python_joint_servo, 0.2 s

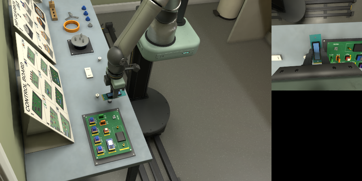R joints 24 32 -29 115 24 39 18, 345 -339 84, 0 0 -100, 100 5 0, 23. Torso joints 531. Base. Camera 1128 -618 1087, -59 29 -76, 31 94 11
arm.servo_j([0.423, 0.555, -0.508, 2.014, 0.420, 0.681, 0.318])
arm.gripper.move(0.023)
torso.move(0.531)
base.move(0.000, 0.000, 0.000)

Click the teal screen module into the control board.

arm.servo_j([0.457, 0.587, -0.415, 1.920, 0.352, 0.706, 0.100])
arm.gripper.move(0.000)
